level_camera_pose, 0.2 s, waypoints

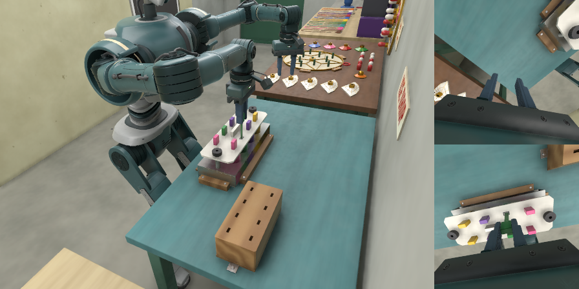R 54 454 805, -1 100 1, -44 0 -90, 21. L 249 433 1118, 0 100 1, -100 0 -4, 38. Base. Camera 627, -3 57 82, 100 5 0
R513613451499600501456500410021 L562608530500600501400500496038 B500500500

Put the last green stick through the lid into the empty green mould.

R513619451499600501456501410018
